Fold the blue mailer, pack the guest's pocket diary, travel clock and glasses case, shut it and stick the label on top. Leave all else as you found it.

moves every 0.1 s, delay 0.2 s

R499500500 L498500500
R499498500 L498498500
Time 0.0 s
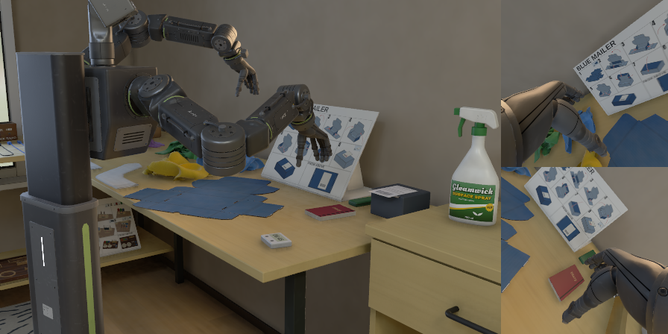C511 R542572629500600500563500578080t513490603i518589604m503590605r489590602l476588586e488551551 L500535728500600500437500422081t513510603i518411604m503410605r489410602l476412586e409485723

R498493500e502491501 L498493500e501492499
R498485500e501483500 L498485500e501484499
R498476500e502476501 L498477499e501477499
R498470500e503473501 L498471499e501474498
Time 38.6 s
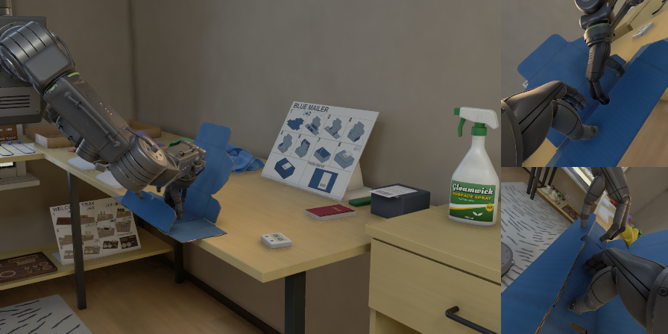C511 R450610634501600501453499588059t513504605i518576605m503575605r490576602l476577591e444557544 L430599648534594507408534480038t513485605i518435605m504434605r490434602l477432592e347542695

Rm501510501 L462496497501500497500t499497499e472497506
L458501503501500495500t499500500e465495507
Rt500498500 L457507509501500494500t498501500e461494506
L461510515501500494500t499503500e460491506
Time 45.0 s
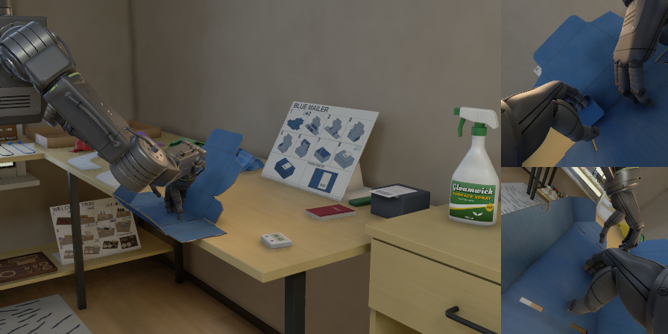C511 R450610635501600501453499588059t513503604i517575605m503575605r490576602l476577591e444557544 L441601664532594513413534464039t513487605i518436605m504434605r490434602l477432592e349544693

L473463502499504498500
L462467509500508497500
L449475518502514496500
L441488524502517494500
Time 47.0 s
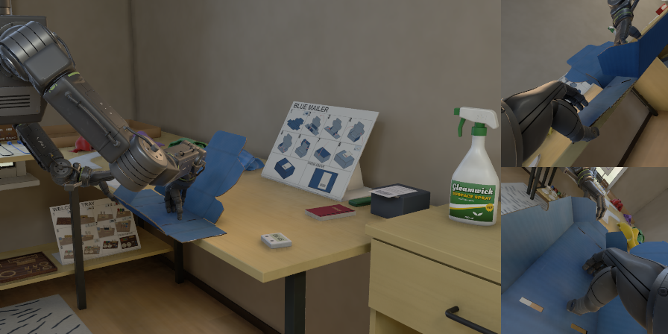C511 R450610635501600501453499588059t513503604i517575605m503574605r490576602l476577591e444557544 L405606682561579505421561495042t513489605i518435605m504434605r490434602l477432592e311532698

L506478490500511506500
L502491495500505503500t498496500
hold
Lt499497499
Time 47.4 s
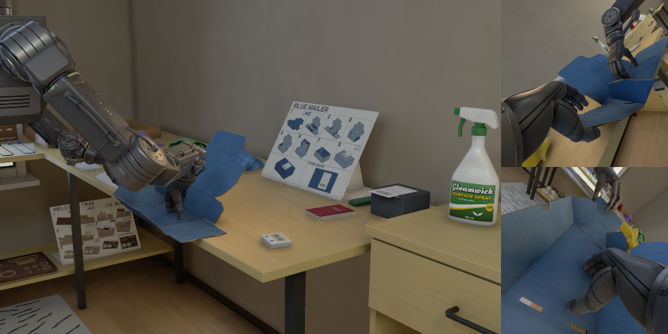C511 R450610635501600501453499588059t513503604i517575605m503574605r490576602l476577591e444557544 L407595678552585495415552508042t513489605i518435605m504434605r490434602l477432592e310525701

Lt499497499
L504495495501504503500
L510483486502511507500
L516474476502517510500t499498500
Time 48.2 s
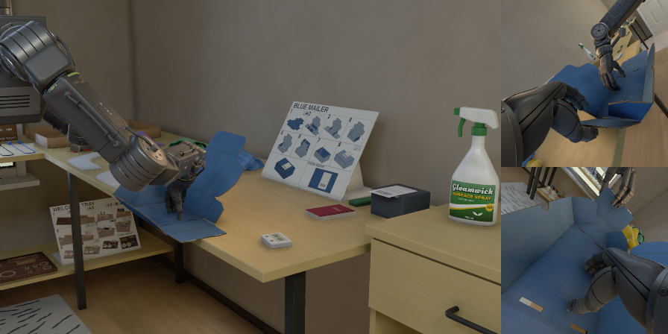C511 R450610635501600501453499588059t513503604i517575605m503574605r490576602l476577591e444557544 L413586669540591488413542527040t511487604i518435605m504434605r490434602l477432592e321515706

L521489462500506499500t502498501
L522494462498502496500
L520500465497499494500
L516503472497498494500t503498500
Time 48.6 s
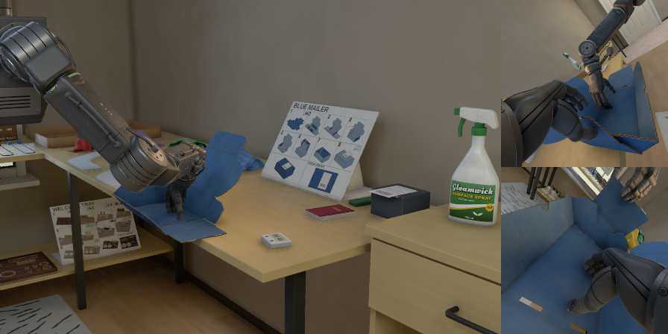C511 R450610635501600501453499588059t513503604i517575605m503574605r490576602l476577591e444558544 L420580656535592485416538538040t511487605i518435605m504434605r490434602l477432592e335511708

L509504483
L502501495499500499500
L494497509501501502500t503498499
L487493522502501504500
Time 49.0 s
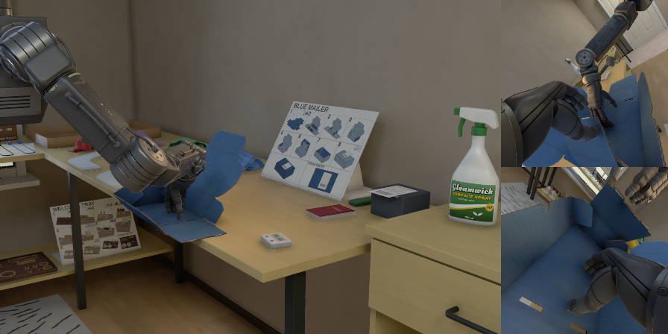C511 R450610635501600501453499588059t513503604i517575605m503574605r490576602l476577591e444558544 L426581647540590483418544536040t512487605i518435605m504434605r490434602l477432592e340517707

L481490532503501506500
L478489537502501506500
L477488539502499505500t501500500
L477489538501497503500
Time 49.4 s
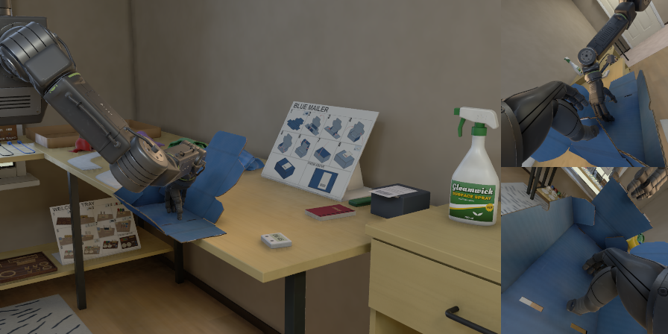C511 R450610635501600501453499588059t513503604i517575605m503575605r490576602l476577591e444558544 L420578655536592485416539538039t514486604i518435605m504434605r490434602l477432592e332508709

L479490535500494500500t499501500
L483492528499494498500
L490496517499495498500
L496499507t499501500
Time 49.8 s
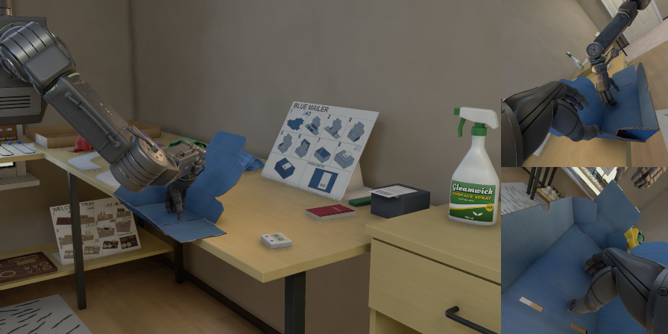C511 R450610635501600501453499588059t513503604i517575605m503575605r490576602l476577591e444558544 L412573669534593487414537534039t514486604i518435605m504434605r490434602l477432592e318503707

hold
hold
hold
hold
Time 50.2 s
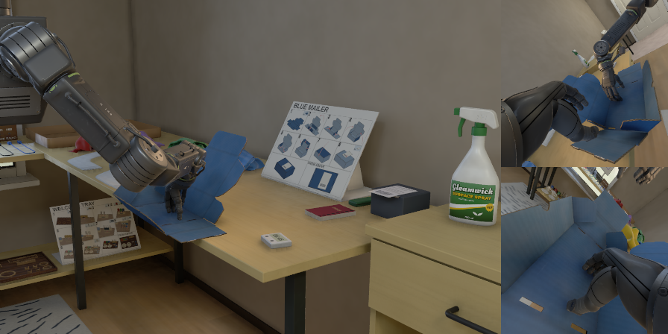C511 R450610635501600501453499588059t513503604i517575605m503575605r490576602l476577591e444558544 L410572672536593487413538531040t513487604i518435605m504434605r490434602l477432592e316503707

hold
L501502499
hold
hold
L500502499
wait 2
R499494497 L512507491503507503500t500504500i500496500m500496500r500496500l500496500
R498478497498501500500t500500501i501501501m500502501r500501500l500501500 L524512483506514508500t500510500i500490500m500491500r500491500l501493500
R499460498t500499500i500502500m500502500 L537516475509521512500m500491500r500491500
R500451497500502500500t500498500i500502500m500502500r500502500l500502499 L541517471511524515500
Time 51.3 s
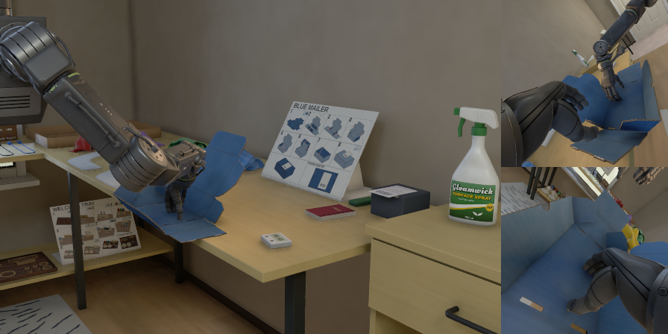C511 R449609634501600500453500588059t513503604i518575605m503576605r490576602l476577591e445557543 L412573670534593487414536536043t513488604i518433605m504432605r490432602l477430592e324501708

R497449492502506501500 L543517468513525515500l500499500
R494454485504511501500i500501500 L542519468513525515500i500499500l500499500
R490470476508519502500l500502499 L537526472511522513500l500499500e586489459
R487487468511525503500 L529534478508517510500l500498499
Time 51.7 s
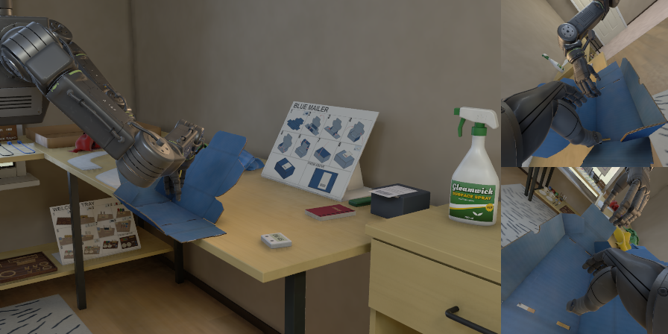C511 R449592633501600501458500591063t513502604i518577605m503578605r490578602l477577591e449553538 L427580661513599493424515563059t513496604i518425605m504425605r490424602l477425591e362488702

R485498463513529503500 L516541486505510506500
R484502463513530503500 L506543493
R484503463513530503500 L500545498l499498499
R483503463513530503500 L499544500
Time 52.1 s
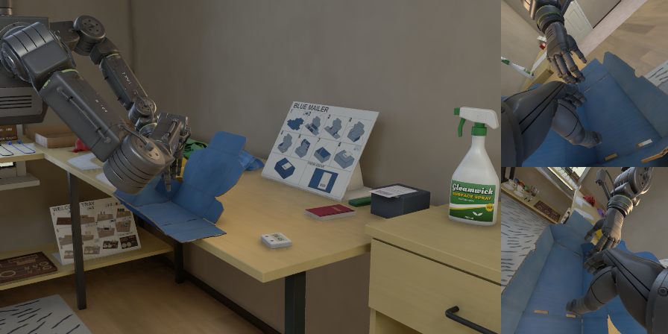C511 R445586622500599514487486598063t513501604i518577605m503578605r490578602l477576591e440554517 L436592654499600500437499578060t513497604i518425605m504425605r490424602l478425592e380495693

R483503463514530503500 L499538500
R484504463514531503500 L499530500
R484506463513531502500 L499523500
R485511464512530502500 L499519500
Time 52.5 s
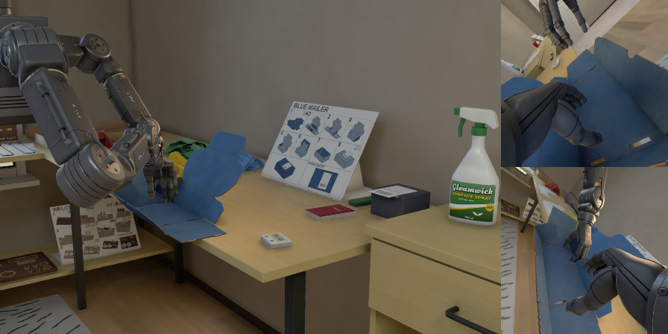C511 R440587610504595530524470592063t513501604i518577605m503578605r490578602l477576591e420555499 L437606654499600500437499578060t513497604i518425605m504425605r490424602l477426592e381507692

R490522473509522501500 L499512500
R496534484505514500500
R502541495 Lm500499501
R504539500500503500500 L499509501
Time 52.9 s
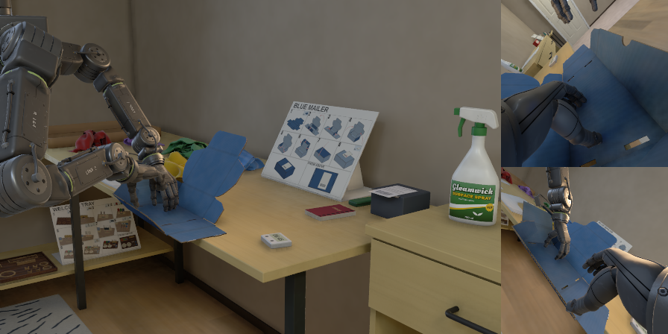C511 R436591599512591541552459575063t513501604i518577605m503578605r490578602l477576591e393557493 L437610654501600500437500578059t512496604i517424605m503425605r490424602l477426592e381511692

R503526502 Lm500498501
Lt500500501
hold
hold
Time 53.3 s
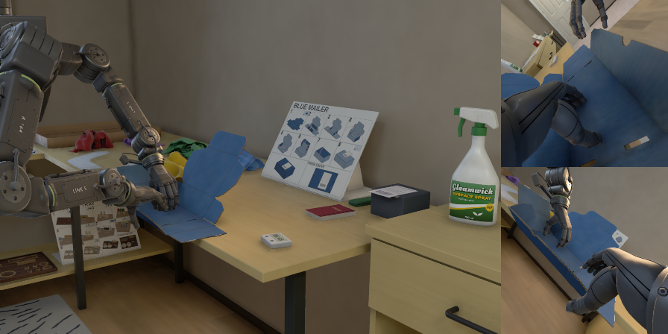C511 R437602598514590541555459572063t513501604i518577605m503578605r490578602l477576591e390560496 L437610654501600500437500578059t513497604i518425605m504425605r490424602l477426592e381511692

Lm499497502
Lt500501500
Lm499496502
R501501501
R502501501
Li501499501m499495502
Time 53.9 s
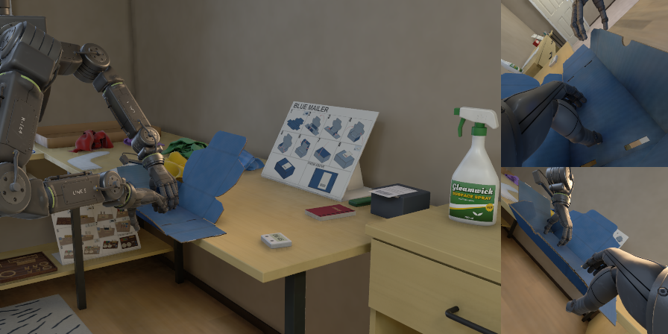C511 R437603598514590541555459572063t513501604i518577605m503578605r490578602l477576591e390560496 L437610654501600500437500578059t513497605i517425605m503426605r490424602l477426592e381511691

hold
R500502501
hold
Lm499494502
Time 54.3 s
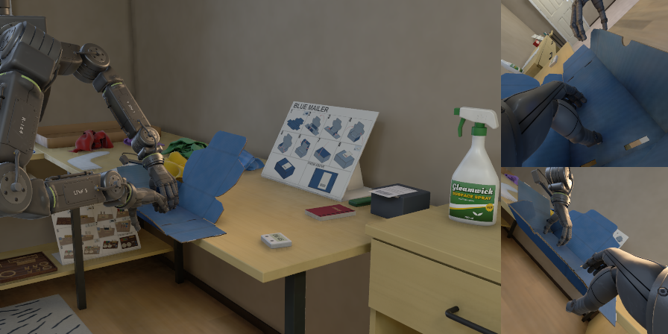C511 R438602598514590541555459572063t513501604i518577605m503578605r490578602l477576591e390560497 L437610654501600500437501578059t513496605i518425606m503425605r490424602l477425592e381511692

R506500504t500506500i500495500m500495500r500494500l500495500 Lt500502500i501498499m499494501
R516499510t500512500i500489500m500489500r500489500
R525495515499500500500t500504500i500498500m500495500r500494500l500498500
R530490517498501501500t500510500i500496500m500498500r500495500l499498500 Li499500500
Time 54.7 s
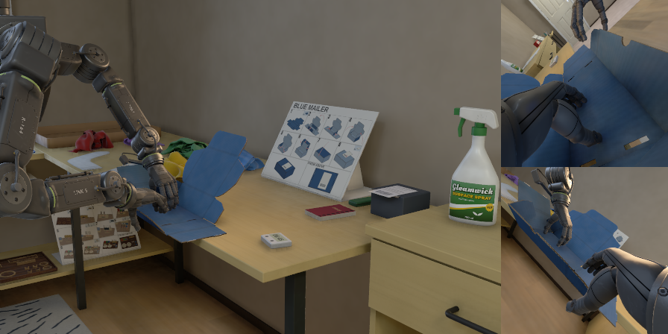C511 R438602599514590541555459572058t513504604i518575605m503575605r490575602l477574592e392561498 L437610654501600500437501578059t513496605i518424606m503425605r490424602l477425592e381511692

R530488520497502501500t500501500i500498500m500498500l499497500 Li499501500m499493501
R528491524496503500500t500499500i500496500m500495500r500496500l500495500
R523495529494504500500t499500500i500499500m500498500
R516497534493505500500t500515498i500494499m500498499r500497500l500498500 Li500502500m500492502
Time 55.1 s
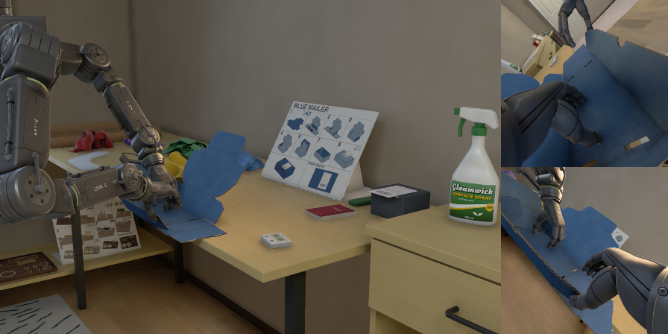C511 R448599605514591538557461573047t513510605i518569606m503570605r490568602l477569592e402565504 L437610654501600501437500578060t512497605i518423605m503426605r490424602l477425592e381511691

R504497536492505500500t502529495i500488499m500496499
R490496534492505500500t503533491i499485497m500494498 Lt500502499
R478495528492504500500t500494501i500502501m500499501r500501500l500501500 Lm499491502
R469497521493504501500t499480504i500508501
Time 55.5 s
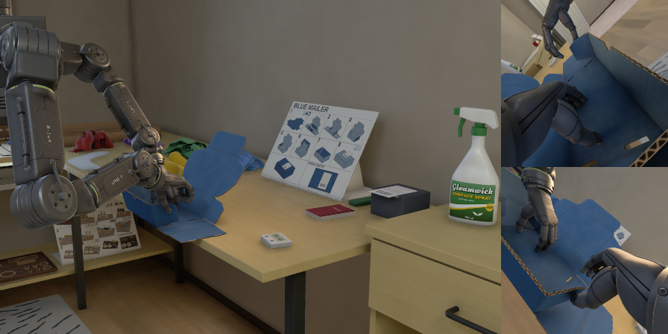C511 R453598615516594530560467572033t512519604i518563605m503566605r490565602l477567592e405570516 L437610654501600501437500578059t513497605i518424605m504426605r490424602l477425592e381511691

R467501514494503501500t499472505 Lm499491502
R468505507496503501500t500480501m500501500 Lm499491502
R476506503497502500500
R486505501t502492500 Lt500502501m499491502
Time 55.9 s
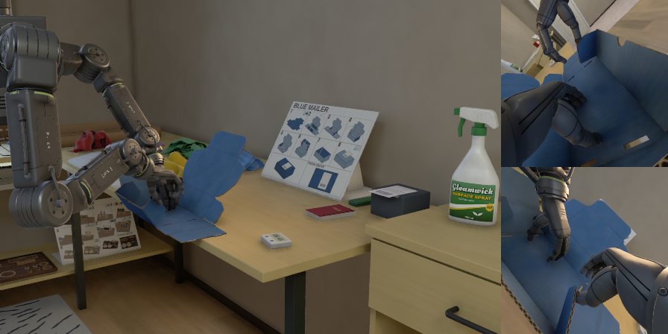C511 R442597624517597520564474572041t512512605i518565605m503565606r490566602l477568592e395575528 L437610654501600500437501578059t513497604i518424605m504425605r490424602l477425592e381511692

R499496500t502497500
R509483500501499500500t502500500 Lt500503501
R521474497502499501500t502503500 Lm499491502
R533473493503500502500t501505500 Li500499500m499490502
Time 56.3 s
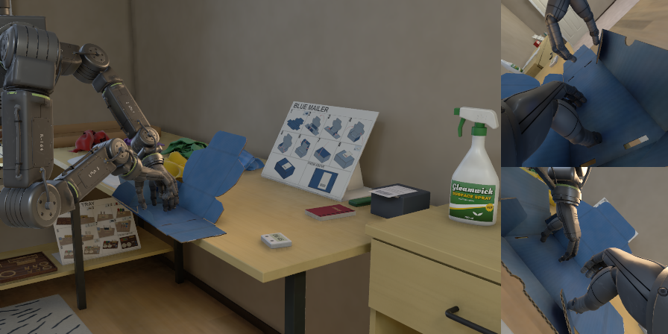C511 R438596624517597518565475571049t512503605i518566605m503566605r490566602l477568592e393575529 L437610654501600500437500578059t513496605i518425605m504425605r490424602l477424591e381511692

R544482486503501503500t500507500
R553495480504502504500t499507500
R558505476504502505500 Lt499504499
R560508474504502506500 Lt500504499i500501500m499494501
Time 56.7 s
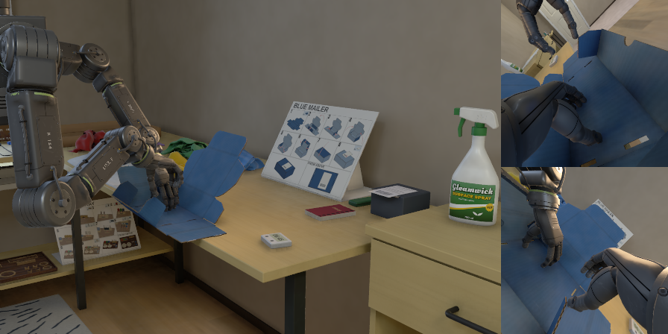C511 R450588621514597521566475571044t513509605i518566605m503566605r490566602l477568592e404574527 L437610654501600500437500578059t513496605i518424605m504425605r490424602l477424591e381511692

R559510476504503506500 Lt500498500i500503500m500499500
R558513478504503506500 Lt500493500i500504500m500501500
R550520487503503504500 Lt500494500i500502500
R537529500502502502500 Lt500495500
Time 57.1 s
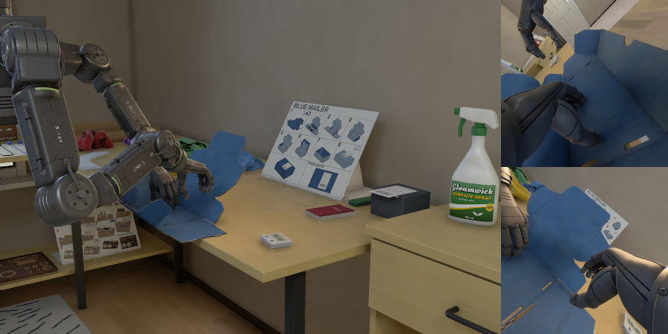C511 R468590614508596525569476568040t512512605i518566605m503566605r490566602l477568592e414571523 L437610654501600500437501578060t513498604i518425605m504425605r490424602l477424591e381511692

R522535512 Lt500496501i500501501m500500501
R509536519 Li500500501
R497529520 Lt500497500
R484518518501500498500 Lm500499501
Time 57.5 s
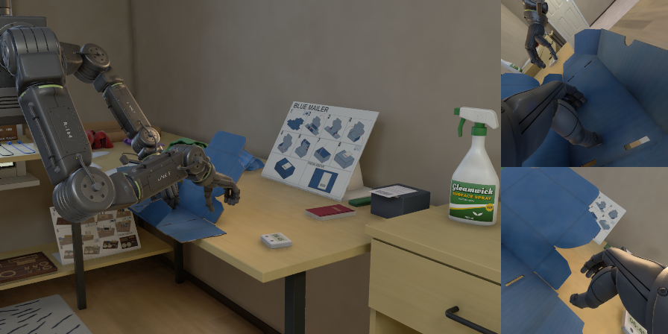C511 R483599612505596528572477566040t512513605i518566605m503566605r490566602l477568592e421569524 L437610654501600500437500578060t513498604i518426605m504426605r490424602l477424591e381511692

R475505509503500496500 Lt500494500i500502500m500501500
R470496497505500493500 Lt500495500i500501500
R468494487506500491500 Lt500496501m499500501
R466496483506501489500 Lt500497500
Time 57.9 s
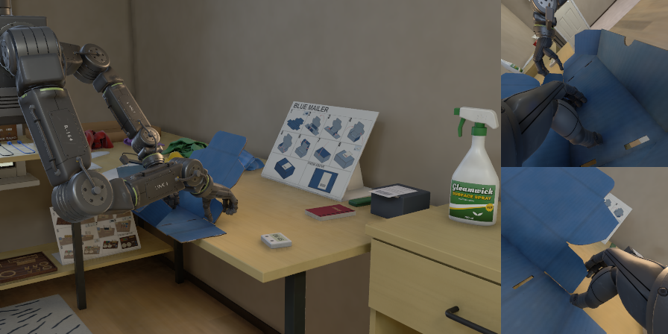C511 R478605618508595530571474565041t512513605i517566605m503566605r490566602l477568592e414572527 L437610654501600500437501578060t513498604i518425605m504425605r490424602l477424591e381511692

R464500487504501491500i501498500 Li499500500
R462502494501501493500 Lt500497500
R465501504498502496500 Lt500498500
R469498515496502498500e469505517
